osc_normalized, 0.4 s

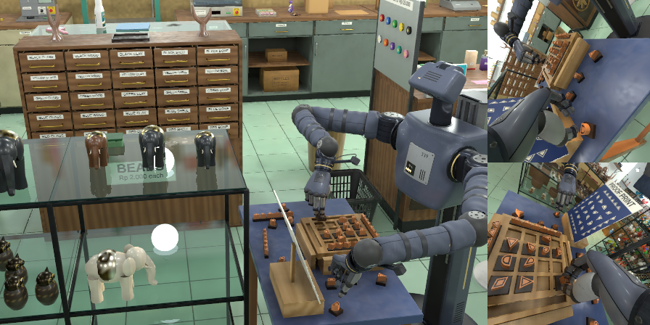R 468 -55 890, 1 1 -100, 73 68 1, 4, tips 14 37 124, 24 59 126, 6 53 125, -10 43 56, -22 42 51. L 610 289 851, 26 -16 -95, 50 87 -1, 24, tips 15 -28 124, 24 -66 125, 7 -66 125, -10 -40 66, -22 -39 60. Camera 1412 1379 1828, -38 -83 -41, -91 42 0

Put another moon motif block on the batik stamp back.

[0.027, 0.029, -0.060, 0.000, 0.001, -0.052, 1.00, 0.000, 0.000, 0.000, 0.000, 0.000, 0.000, 0.000, 0.000, 0.000, 0.000, 0.000, 0.000, 0.000, 0.000, 0.000, 0.069, 0.057, -0.121, -0.007, -0.023, 0.086, 0.52, 0.000, 0.000, 0.000, 0.000, 0.000, 0.000, 0.000, 0.000, 0.000, 0.000, 0.000, 0.000, 0.000, 0.000, 0.000]
